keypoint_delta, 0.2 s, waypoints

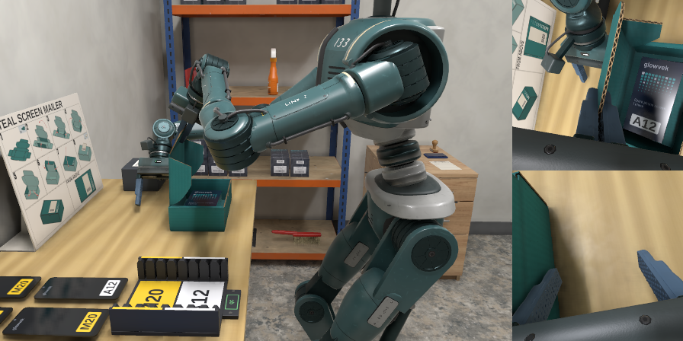R -271 439 1106, -1 79 -61, -100 0 2, 89. L -192 255 1090, -45 83 34, 88 48 -2, 2. Base. Camera 1252, 0 30 95, 100 0 0

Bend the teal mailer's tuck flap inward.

R500500500505500500496500500 L518512499464480501475480501 B500500500
